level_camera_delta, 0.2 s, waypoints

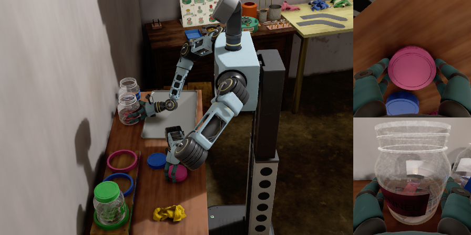R -314 1218 1753, -98 18 4, 4 0 100, 112, tips 19 -65 130, 19 69 129, -19 68 130, -19 -68 130. L -71 1253 1305, 0 100 0, -52 0 -85, 87, tips 19 51 131, 19 -52 131, -19 -52 131, -19 52 131. Base. Camera 1272, -3 59 81, 100 6 0

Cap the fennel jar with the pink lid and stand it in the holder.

R500500500t500501501i500502499m500492501r500509501 L500500500500500500484t500497500i500508500m500503500r500493500 B500500500
